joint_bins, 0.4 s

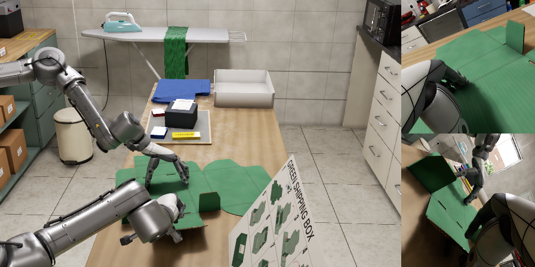R joints 58 53 -49 78 115 -43 -74, 791 -212 46, 46 27 -85, 9 93 34, 19, tips 14 19 122, 19 61 124, 7 47 80, -10 43 71. L joints 92 36 -110 82 53 -37 100, 803 40 17, 4 -20 -98, -100 -2 -3, 104, tips 9 12 132, 25 -112 135, 6 -113 135, -11 -113 131. Torso joints 669. Base. Camera 626 -1158 792, 21 87 -44, 97 -23 1

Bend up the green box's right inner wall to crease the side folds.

128 128 128 128 128 128 128 22 129 135 127 129 122 125 128 128 127 128 128 126 128 128 128 128 128 128 128 229 128 128 128 128 128 128 128 128 128 128 128 128 128 128 128 128
